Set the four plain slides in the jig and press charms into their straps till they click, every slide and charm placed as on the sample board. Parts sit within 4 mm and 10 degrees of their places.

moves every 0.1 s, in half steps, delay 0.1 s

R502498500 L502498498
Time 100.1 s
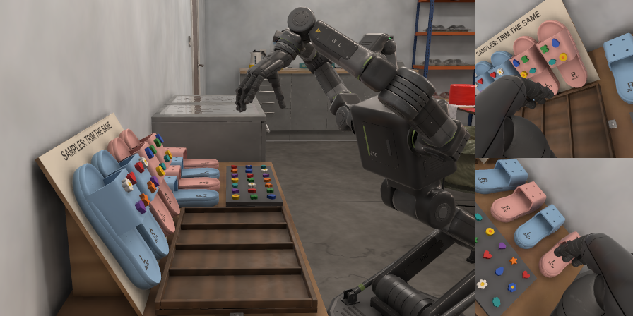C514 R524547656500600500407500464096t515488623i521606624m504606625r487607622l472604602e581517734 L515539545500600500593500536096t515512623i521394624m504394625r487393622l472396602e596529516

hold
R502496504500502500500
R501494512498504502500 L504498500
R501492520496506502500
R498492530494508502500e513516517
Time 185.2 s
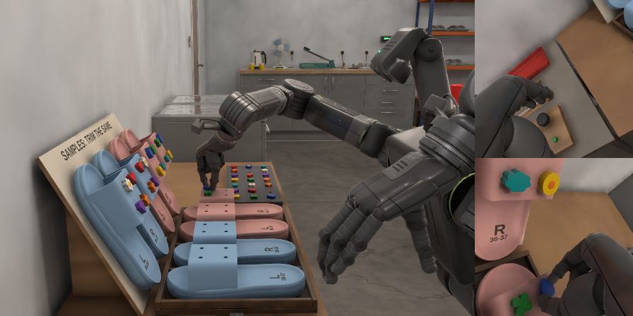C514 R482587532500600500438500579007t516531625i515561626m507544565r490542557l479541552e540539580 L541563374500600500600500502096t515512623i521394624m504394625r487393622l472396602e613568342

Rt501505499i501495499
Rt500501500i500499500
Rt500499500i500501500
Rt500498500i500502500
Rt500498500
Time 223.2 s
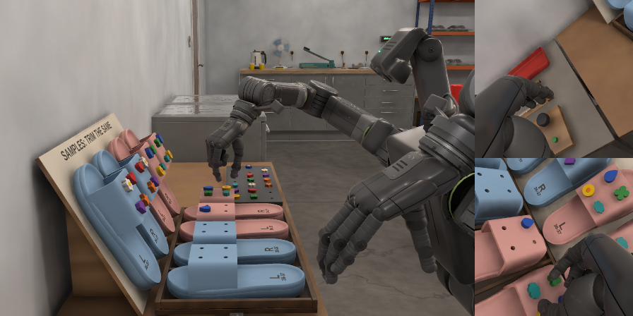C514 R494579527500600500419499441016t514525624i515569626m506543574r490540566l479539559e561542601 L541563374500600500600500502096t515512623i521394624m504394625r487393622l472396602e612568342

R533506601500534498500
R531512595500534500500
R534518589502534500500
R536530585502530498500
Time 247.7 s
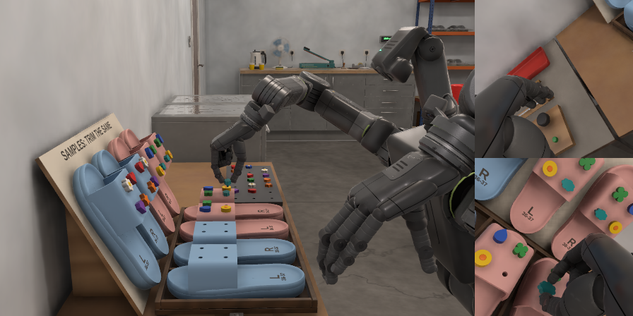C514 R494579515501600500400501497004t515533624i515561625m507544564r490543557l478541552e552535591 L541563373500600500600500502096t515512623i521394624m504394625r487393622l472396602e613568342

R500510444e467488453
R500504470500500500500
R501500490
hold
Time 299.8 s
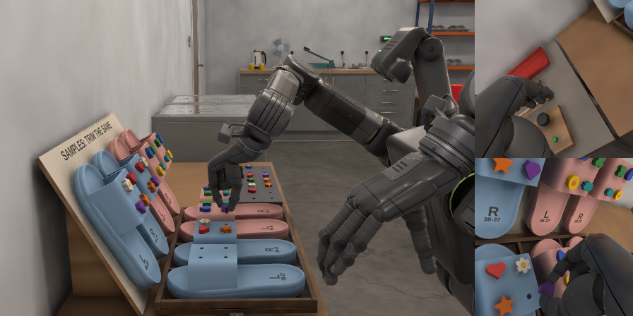C514 R494581477500600500427500568006t515532624i516562625m507544565r490542558l478541553e534523535 L541563373500600500600500502096t515512623i521394624m504394625r487393622l472396602e612568342

hold
hold
hold
R502508502498504500500
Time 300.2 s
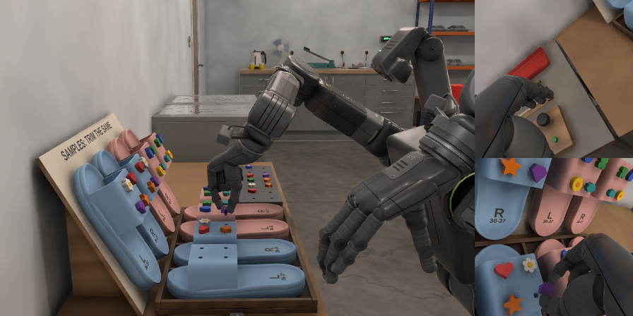C514 R494581475500600500427500568006t515532624i516562625m507544565r490542558l478541553e534523534 L541563374500600500600500502096t515512623i521394624m504394625r487393622l472396602e612568342

R502516502498508500500
R502520502500508500500
R502518502500506500500
R504518502
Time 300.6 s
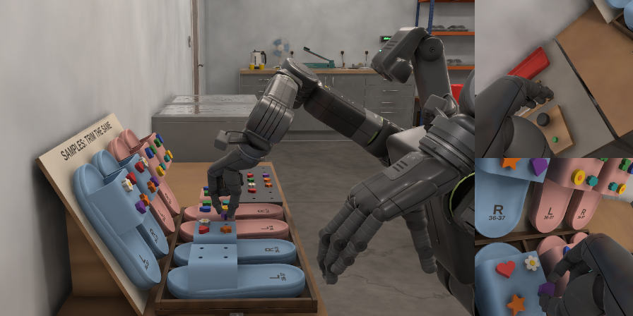C514 R494584475500600500430500571006t515532624i516562625m507544565r490542558l478541553e533524533 L541563374500600500600500502096t515512623i521394624m504394625r487393622l472396602e612568342

R504514502
R502508502
hold
hold
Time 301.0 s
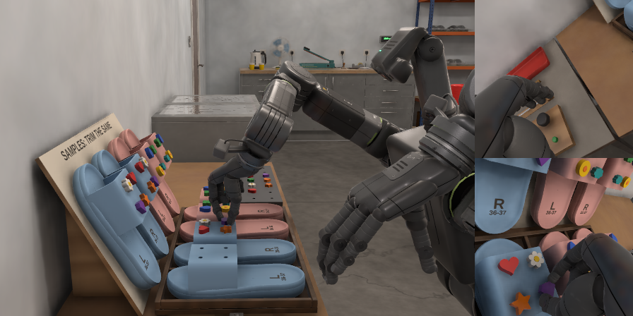C514 R494588475500600499431500572006t515532624i516562625m507544565r490542558l478541553e532526533 L541563374500600500600500502096t515512623i521394624m504394625r487393622l472396602e612568342

hold
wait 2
R502496500
hold
hold
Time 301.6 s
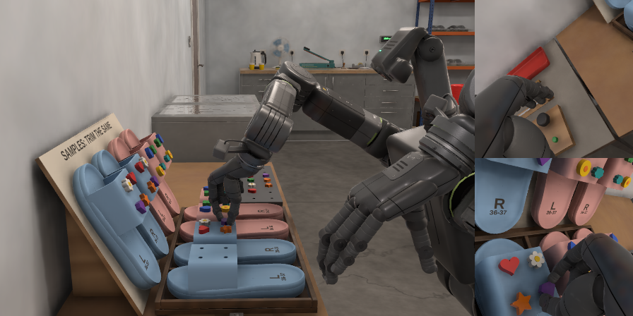C514 R494588475500600499431500572006t515532624i516562625m507544565r490542558l478541553e532526533 L541563374500600500600500502096t515512623i521394624m504394625r487393622l472396602e612568342

hold
Rt500503499i500497499
Rt500499500i500499500
Ri500501500
Rt500498500i500502500
Rt500498500i500503500
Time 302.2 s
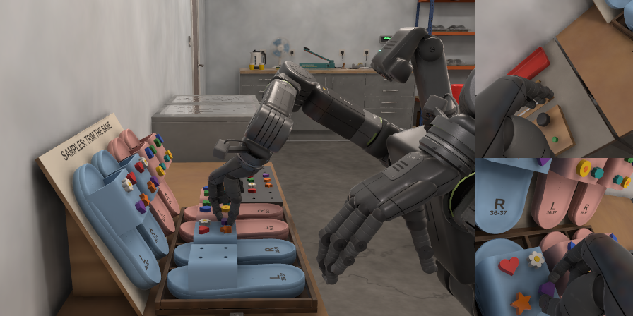C514 R494588475500600499431500572008t515531624i515563625m507544565r490542558l478541553e532526532 L541563374500600500600500502096t515512623i521394624m504394625r487393622l472396602e612568342

Rt500497500i500503500
Rt500496500i500503500m500500502r500500502l500500502
Rm500499505r501498503
Rm499500506r500499506l501497503
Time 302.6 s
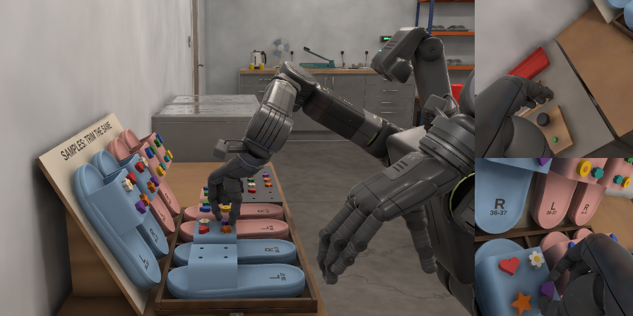C514 R494588475500600499431500572012t515528624i515566625m507544565r490542558l478541553e532526532 L541563373500600500600500502096t515512623i521394624m504394625r487393622l472396602e612568342

Ri500501500m499500503l501498503
Rm500500502r500500504l500500503
Rm500500502l500500503
R502496502t500499500m500499503r500500502
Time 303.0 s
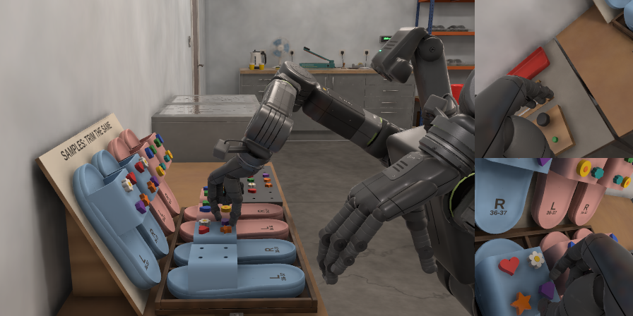C514 R494588475500600499431500572015t515526624i515568625m506544570r490540564l478539557e532526532 L541563373500600500600500502096t515512623i521394624m504394625r487393622l472396602e612568342

Rm500500502l501499502
R502492502m500500502r500500501
R502488502
R504484500
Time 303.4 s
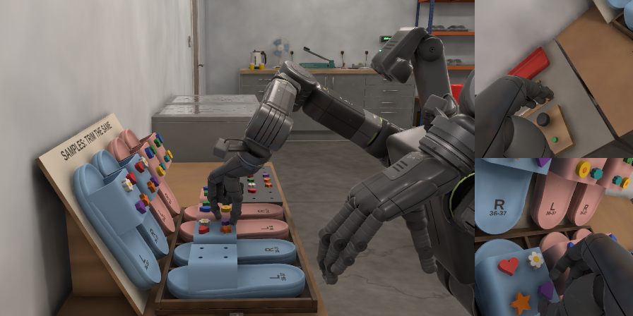C514 R494587475500600500431500572015t514525624i515568625m506543573r490540566l479539559e532526532 L541563373500600500600500502096t515512623i521394624m504394625r487393622l472396602e612568342

R506482498
R513484491
R523490482e506492476
R524498480e506492474
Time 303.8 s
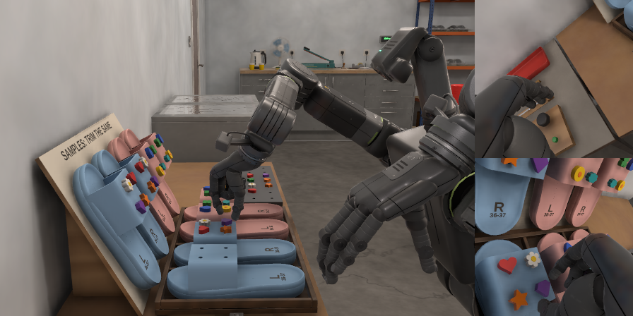C514 R495584473500600499431500572015t514525624i515568625m506543574r490540566l479539559e533525532 L541563374500600500600500502096t515512623i521394624m504394625r487393622l472396602e612568342

R515506489
R506516498
R504530502
R502526502
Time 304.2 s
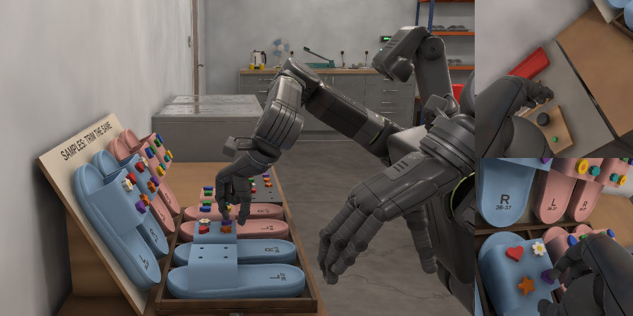C514 R498586471500600500431500572015t514525624i515568625m506543574r490540566l479539559e534524529 L541563373500600500600500502096t515512623i521394624m504394625r487393622l472396602e612568342

R504526500
R504524498500500496500i499502501
Ri499502502
hold
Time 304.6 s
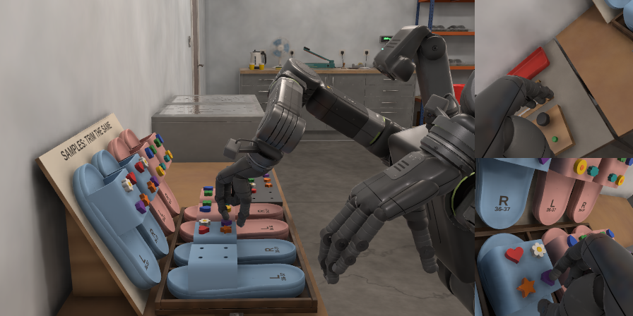C514 R498586471497600501431498573015t514525624i515567624m506543574r490540566l479539559e533525529 L541563374500600500600500502096t515512623i521394624m504394625r487393622l472396602e612568342

R504514500i499502502
R504500500i500503502
R509484511498498494500
R520466528498494496500i500502501
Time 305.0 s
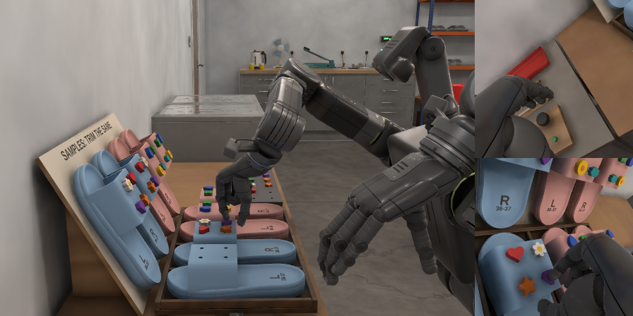C514 R498586471499600501431499572015t514525624i515569626m506543574r490540566l479539559e534524528 L541563373500600500600500502096t515512623i521394624m504394625r487393622l472396602e612568342

R524462550498488500500i500500499
R521478570498480500500i500499499e514482581
R514494585500472500500i500498499e517490597
R509498593500466498500e522500614
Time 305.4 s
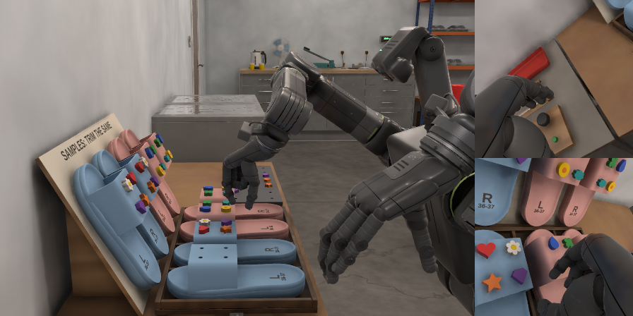C514 R502581482500600500423500564016t514525624i515569626m506543574r490540566l479539559e536521540 L541563374500600500600500502096t515512623i521394624m504394625r487393622l472396602e612568342

R509498599500464498500e529510624
R510498605500466500500e537522629
R512498611500466500500e548530632
R510498609500468500500e559538627
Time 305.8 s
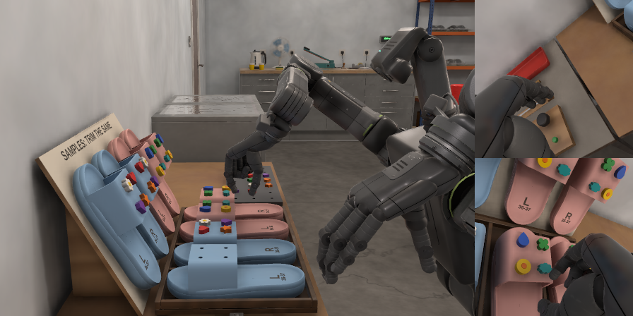C514 R503580503500600500410500543015t514525624i515568625m506543574r490540566l479539559e542522567 L541563374500600500600500502096t515512623i521394624m504394625r487393622l472396602e612568342

R510500611500468500500e569548621
R510500611500468500500e580558616
R510498611500468500500e589564605
R510500611500468500500e593572593
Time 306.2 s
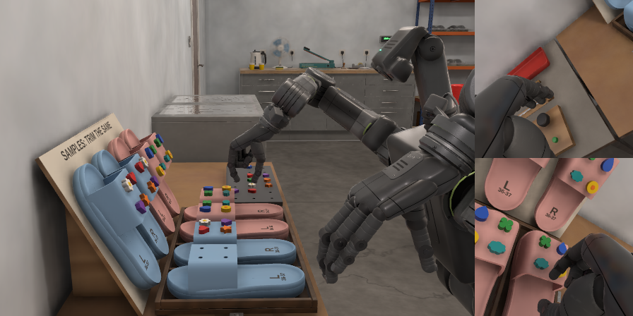C514 R505580526500600500402500520015t514525624i515568625m506543574r490540566l479539559e557532593 L541563374500600500600500502096t515512623i521394624m504394625r487393622l472396602e612568342

R510500609500466500500e594578579
R510500609500466500500e594572561
R510504609502466500500
R510506607502464500500
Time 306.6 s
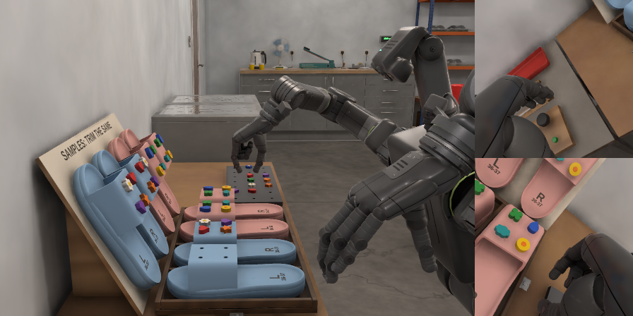C514 R507581549500600499400500496015t514525624i515568625m506543574r490540566l479539559e577548611 L541563374500600500600500502096t515512623i521394624m504394625r487393622l472396602e612568342

R509510603500464500500
R509518601500466500500
R511526599500470500500
R511534599502472500500
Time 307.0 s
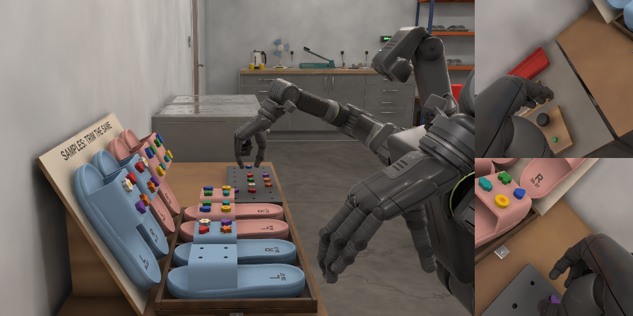C514 R508584571500600499404500471015t514525624i515568625m506543574r490540566l479539559e593561617 L541563374500600500600500502096t515512623i521394624m504394625r487393622l472396602e612568342

R511544597502470500500
R511552593502468500500
R509556575500472500500
R506558551500480500500
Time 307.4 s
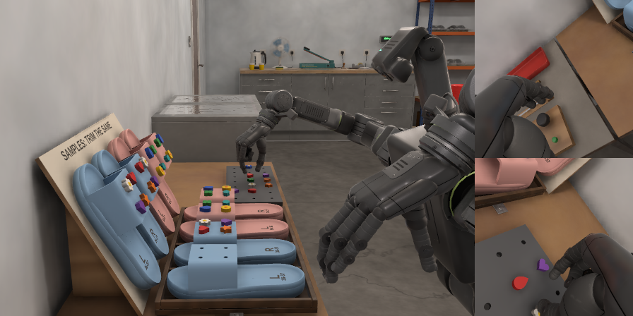C514 R510594591501600500413500451015t514525624i515568625m506543574r490540566l479539559e602568618 L541563374500600500600500502096t515512623i521394624m504394625r487393622l472396602e612568342

R504552528
R503544510502496500500
R502528500e506510496
R502512498
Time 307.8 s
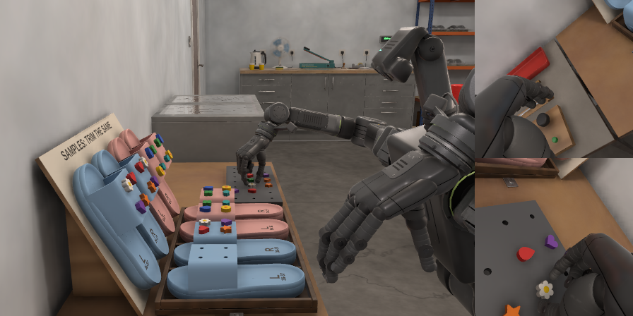C514 R511605596501600500416501445015t514525624i515568625m506543574r490540566l479539559e605570617 L541563374500600500600500502096t515512623i521394624m504394625r487393622l472396602e612568342

hold
hold
Rt501505500i500495500
Rt501511500i501490500
Rt501504499i501496499
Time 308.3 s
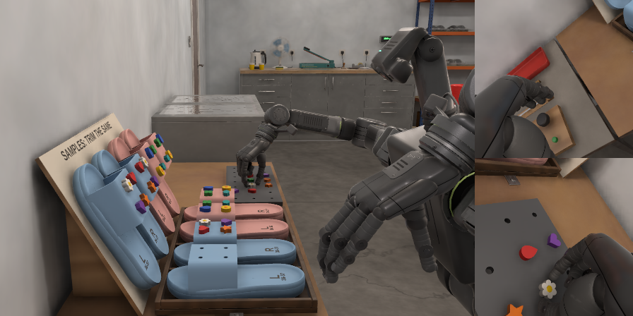C514 R511605596500600500416500445012t515527624i515567626m506543574r490540566l479539559e605571617 L541563374500600500600500502096t515512623i521394624m504394625r487393622l472396602e612568342

Rt501507498i501492498m500500497r500500497l500500498
Rl501500497
Rt500508498i500492498m500500497r500500497
Rt500507499m500500497r500500497l501501497
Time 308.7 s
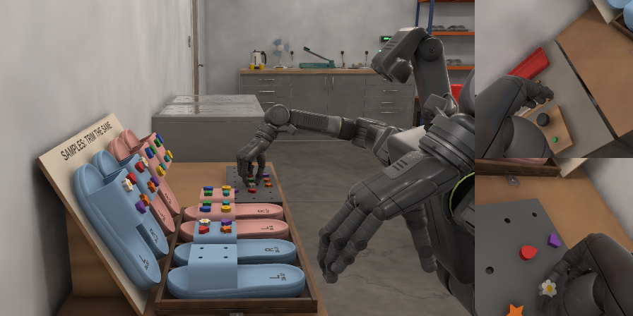C514 R511605596501600500416500445008t515530624i516563625m507543571r490540563l479539557e605571617 L541563374500600500600500502096t515512623i521394624m504394625r487393622l472396602e612568342

Rm500500497r500500497
Rm500500497l500500498
Rm500500497r500500497l500500498
hold
R500494500m500500497r500501498
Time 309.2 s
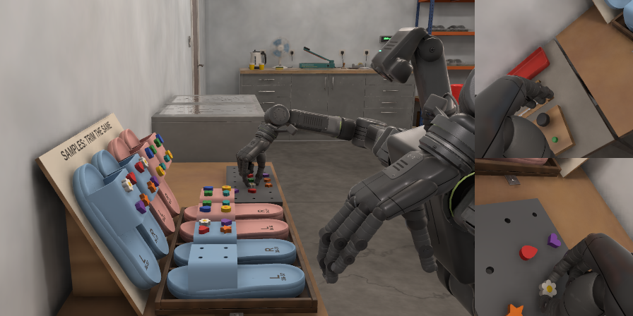C514 R511605596501600500416500445008t515531624i515563625m507543568r490540560l479539554e605571617 L541563374500600500600500502096t515512623i521394624m504394625r487393622l472396602e612568342

R500482500m500501498l500501499
R500466496
R499450488
R496444468r499501499l500501499
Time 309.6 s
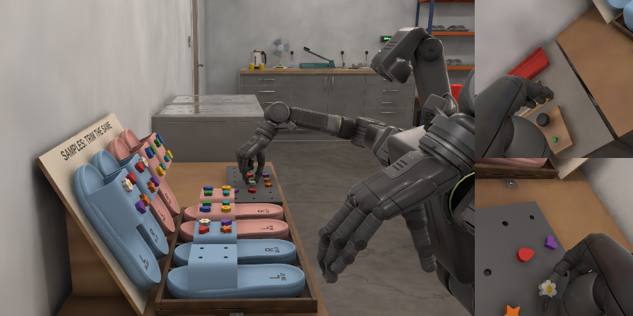C514 R511602596501600500416500446008t515530624i515563625m507544565r490541558l479540553e604571617 L541563374500600500600500502096t515512623i521394624m504394625r487393622l472396602e612568342

R491440437
R486442417
R485442409
R485448407
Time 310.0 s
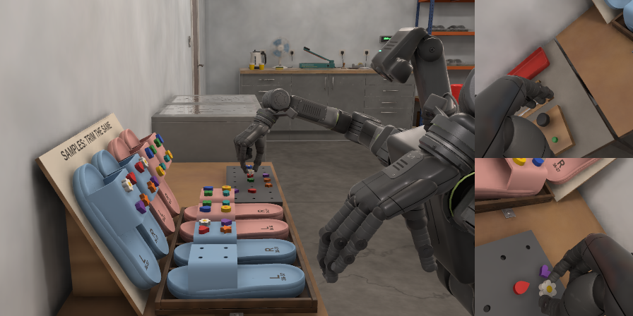C514 R509590584501600500416501445008t515530624i515563625m507544565r490542557l478541552e598566617 L541563374500600500600500502096t515512623i521394624m504394625r487393622l472396602e612568342

R485454403e453458489
R484462397e451450486
R484470397500502502500
R484480395
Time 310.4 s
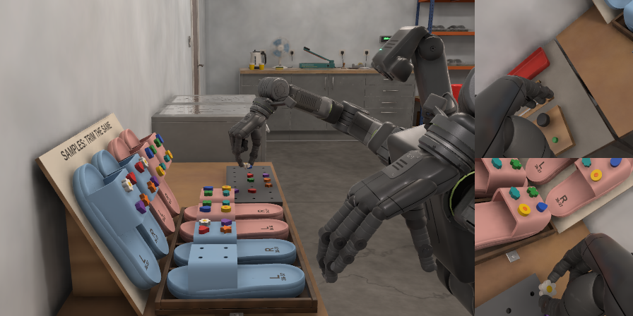C514 R505581564501600500416501445008t515530624i515563625m507544565r490542557l478541552e588557615 L541563374500600500600500502096t515512623i521394624m504394625r487393622l472396602e612568342

R484484395
R484490393498500500500
R484494393e433450459
R484496393e435446453
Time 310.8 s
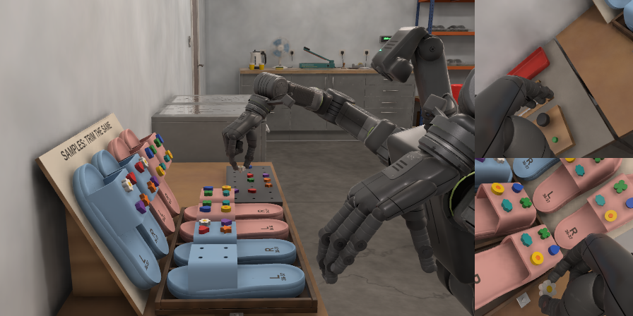C514 R501578541500600500416501446008t515530624i515563625m507544565r490542557l478541552e574548610 L541563374500600500600500502096t515512623i521394624m504394625r487393622l472396602e612568342

R484496395
R484498397
R484498395
R484498393500502502500e437456425
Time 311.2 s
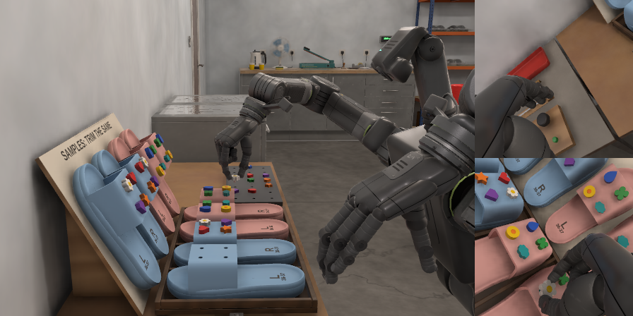C514 R498577518501600500416501446008t515530624i515563625m507544565r490542557l478541552e560537598 L541563374500600500600500502096t515512623i521394624m504394625r487393622l472396602e612568342

R484498395e442458420
R484496395e442468414
R484498397e446478414
R484502397498500500500e453478408
